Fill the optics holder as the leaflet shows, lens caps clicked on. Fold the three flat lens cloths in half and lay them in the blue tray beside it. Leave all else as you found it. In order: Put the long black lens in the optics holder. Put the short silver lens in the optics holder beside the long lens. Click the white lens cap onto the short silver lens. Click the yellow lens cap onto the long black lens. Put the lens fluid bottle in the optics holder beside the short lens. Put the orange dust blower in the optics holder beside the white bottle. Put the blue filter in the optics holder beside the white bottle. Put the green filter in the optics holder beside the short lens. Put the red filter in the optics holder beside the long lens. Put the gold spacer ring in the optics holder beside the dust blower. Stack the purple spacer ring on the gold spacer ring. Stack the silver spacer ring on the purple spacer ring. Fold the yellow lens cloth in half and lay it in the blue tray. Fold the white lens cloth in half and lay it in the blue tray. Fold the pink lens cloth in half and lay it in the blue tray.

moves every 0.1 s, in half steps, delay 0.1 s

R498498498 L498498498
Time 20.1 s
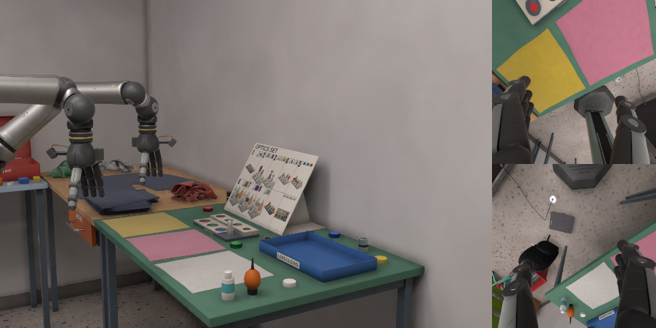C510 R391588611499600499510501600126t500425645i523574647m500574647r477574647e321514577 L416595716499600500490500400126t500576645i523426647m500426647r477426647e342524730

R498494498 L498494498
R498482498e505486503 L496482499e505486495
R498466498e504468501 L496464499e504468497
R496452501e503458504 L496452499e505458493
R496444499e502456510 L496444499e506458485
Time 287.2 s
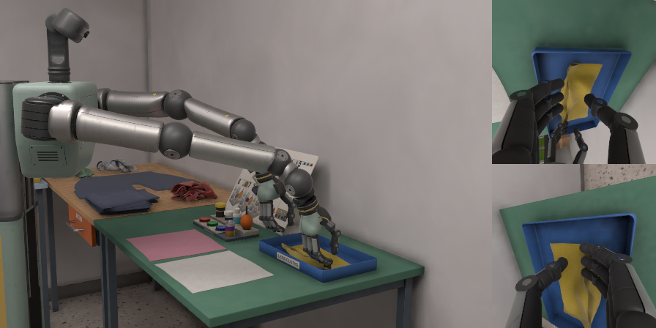C510 R556632628540590517422543454020t500481645i523518647m500518646r477518647e449551619 L527622666535594495582472551032t500525645i523476647m500476646r477476647e442533712

hold
hold
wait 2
R490504502
R490514502
R490516502
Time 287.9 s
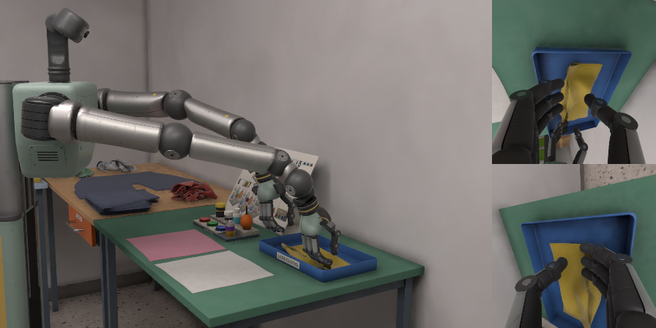C510 R556633628539590517422543454020t500481645i523518647m500518646r477518647e449552620 L527622666535594495582473551032t500525645i523476647m500476646r477476647e442533712

R490512502
R490510502e499508496
R488510502m500501501e499504492
hold
hold
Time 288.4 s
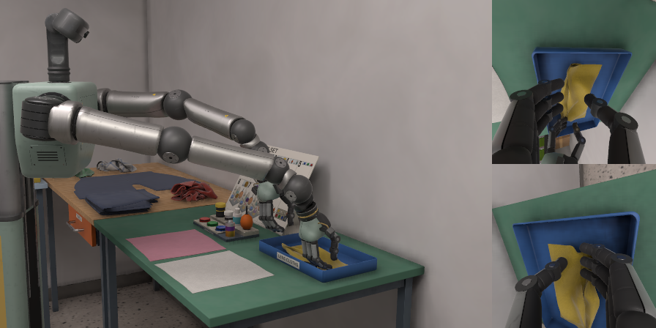C510 R556637628539590517422543454018t500481645i523518647m500517646r477517646e449553619 L527622666535594495582473551032t500525645i523476647m500476646r477476647e442533712

hold
R492486501t500498500i500501500m500504501r500502500e501502506
R492472501t500495500i500505500m500508501r500505500e503492506
R490458502t500494500i500506500m500509500r500506500e504478497
R484448501500500502500t500495500i500505500m500505500e506462485
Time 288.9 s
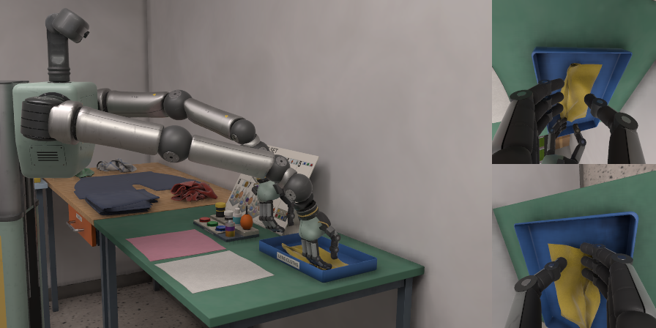C510 R556634628539590517422543454026t500478645i523520647m500522647r477521647e450550618 L527622666535594495582473551032t500525645i523476647m500476646r477476647e442533712

R467438498497500507500e505436457
R447432497494500511500e499424437
R424432495493500515500e492432430
R410446493494500521500e489446445
R405462490492500526500e490456463
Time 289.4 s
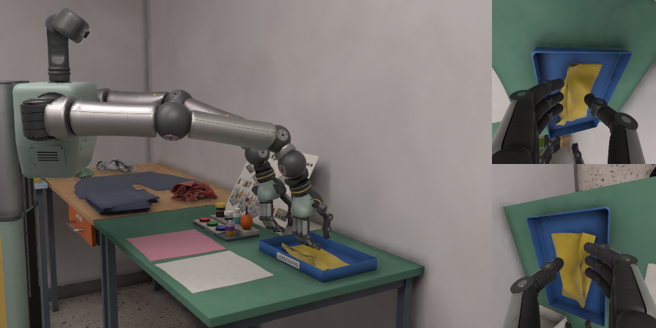C510 R544617626532594513419534452033t500474645i523524647m500525647r477524647e448531599 L527622666535594495582473551032t500525645i523476647m500476646r477476647e442532712

R401486491491500528500e493472483
R399500491491500530500e494476489
R399512491491500528500e494480489
R407522492490500524500
R420520494493500517500
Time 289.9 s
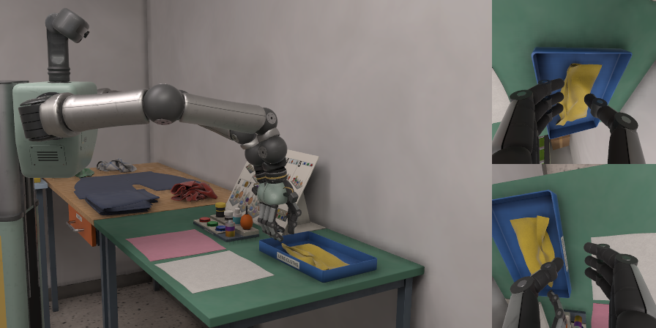C510 R519616623509599504414510450033t500474645i523524647m500525647r477524647e445524591 L527622666535594495582473551032t500525645i523476647m500476646r477476647e442533712

R438518494494500513500
R461510495496500511500
R479504497
hold
hold
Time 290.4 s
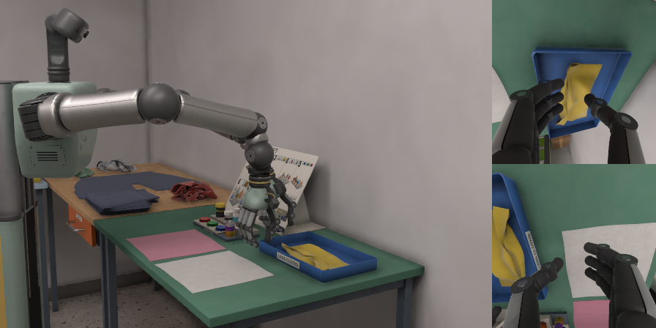C510 R507619621500600501413500450033t500474645i523524647m500525647r477524647e444524588 L527622666535594495582473551032t500525645i523476647m500476646r477476647e442533712

hold
hold
hold
R498498502
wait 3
L495498505
L495498507 B500500499
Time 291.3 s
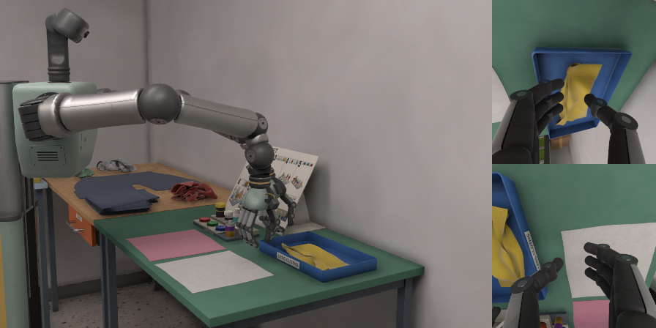C510 R507619621500600501413500450033t500474645i523524647m500525647r477524647e444524588 L527622666535594495582473551032t500525645i523476647m500476646r477476647e442533712

L498498511 B500500498
L498498511 B500500496
L496498515500498500500 B500500495
L497498519500496500500 B500500494
L498498523 B500500493
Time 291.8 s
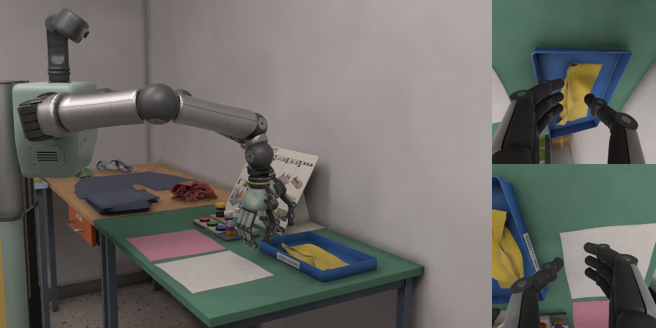C510 R507619619500600501413500451033t500474645i523524647m500525647r477524647e443524587 L527622666535594495582473550032t500525645i523476647m500476646r477476647e443532713

L498498525498496500500 B499500492
L497498527498496500500 B499500491
L497498531500496498500 B500500489
L500498533500496498500 B500500488
L500498535500494500500 B500500488
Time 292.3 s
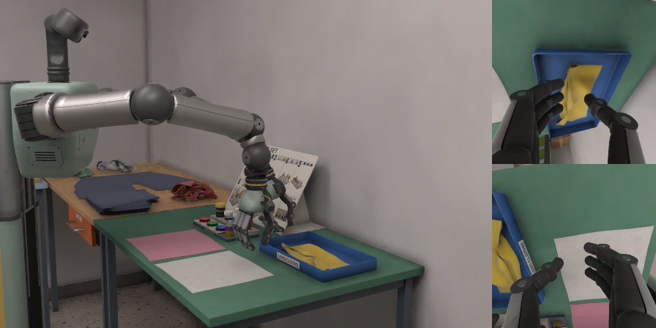C510 R504619614500600501411500454033t500474645i523524647m500525647r477524647e439524583 L527622666535593494582472551032t500525645i523476647m500476646r477476647e446530717

L501498538500494500500 B499500487
L499496541500494500500 B499500485
L497498543500494500500 B499500484
L500498545500494500500 B500500484
L500500547500492502500 B500500483
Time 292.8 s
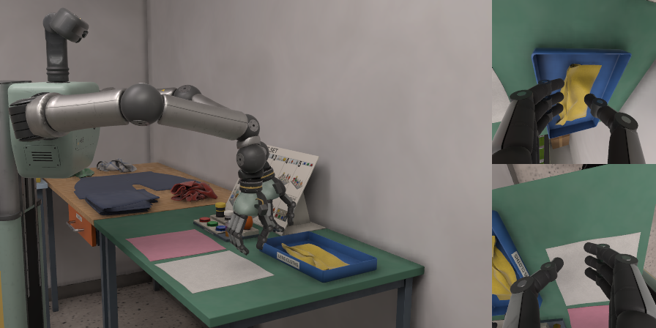C510 R500619605500600501409500459033t500474645i523524647m500525647r477524647e433524578 L526622666535593494582472551032t500525645i523476647m500476646r477476647e450529720

L503498552500492500500 B499500481
L501498553500492500500e503490532 B499501481
L499496555500492500500 B499501480
L499496553500492500500 B500500480
L502500557500492500500 B500500479
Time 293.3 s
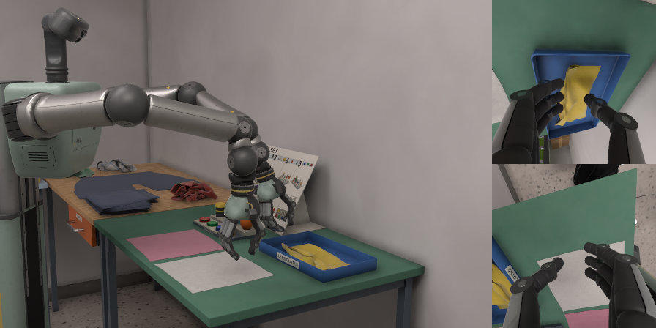C510 R494619594500600501406500466033t500474645i523524647m500525647r477524647e425524571 L527622667535593495582472551032t500525645i523476647m500476646r477476647e454526723

L504500558500490500500 B499500479
L502500560500490500500 B499500477
L498496561500490500500 B499500477
L501496563500490500500 B499500476
L501498565500490500500 B499500476
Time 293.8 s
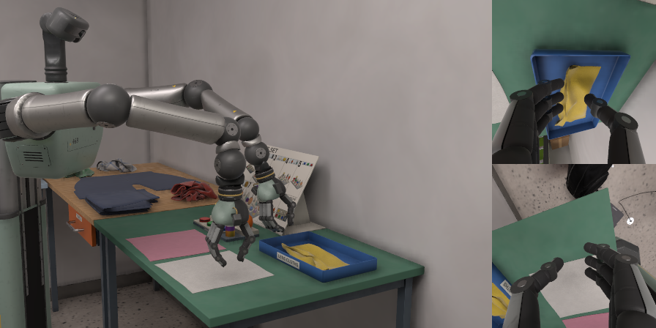C510 R487619582500600501404500474033t500474645i523524647m500525647r477524647e416524565 L527622667535593495581472551032t500525645i523476647m500476646r477476647e459524726

R498498502 L501498565500490500500 B499500476
L503500566500490500500 B499500475
L501500565500490500500 B499500476
L501498565500490500500e499494539 B500500475
L501498567500490500500 B500501475
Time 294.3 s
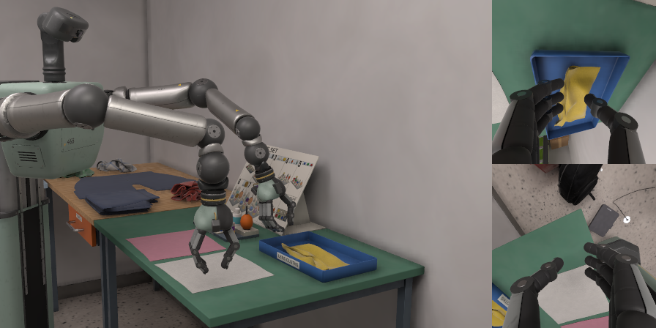C510 R477619569500600501402500483033t500474645i523524647m500525647r477524647e405524559 L526623668535593495581472552032t500525645i523476647m500476646r477476647e463523728

L501498567500490500500 B499501475
L501500567500490502500 B499500475
L501498567500490500500 B499500475
L501496565500490500500 B499500475
L501498565500490500500 B499500475
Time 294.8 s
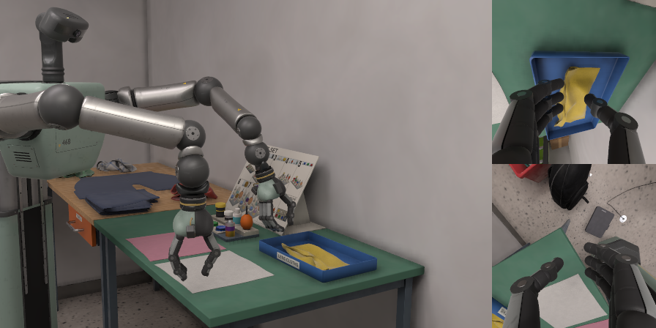C510 R466619557500600500400500492033t500474645i523524647m500525647r477524647e393524554 L527623668535593495581472552032t500525645i523476647m500476646r477476647e467522731

L501498565500490500500 B499500475
L503500564500490500500e496498537 B499500476
L503498562500490500500e496496535 B499500477
L500498559500490500500e496500535 B499500477
L500498559500490500500e494500538 B499500476
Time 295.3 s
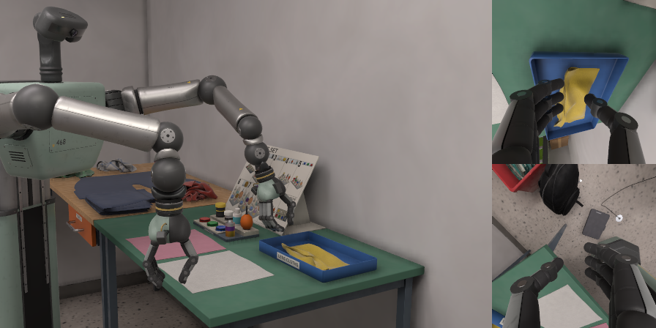C510 R454619546500600500400500501033t500474645i523524647m500525647r477524647e381524550 L527622669535593495581472552032t500525645i523476647m500476646r477476647e470521732

L500498559500492500500 B500500477
L502498559500492500500 B500501478
L501500555500490500500 B499501479
L502500557500490500500 B499500479
L499496553500492500500 B499500480
